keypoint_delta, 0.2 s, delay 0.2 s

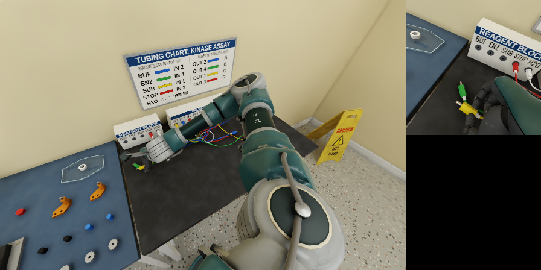R -245 562 343, -24 95 -21, -49 6 87, 2, tips 21 35 106, 19 57 109, 7 45 63, -10 44 55, -22 42 50. Base. Head -49 46. Camera 594, 0 72 69, 100 0 0

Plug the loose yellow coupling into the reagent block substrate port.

R500500500498500504502500496t501509496i502489493m500500500r500500500l501499500 B500500500 E500500
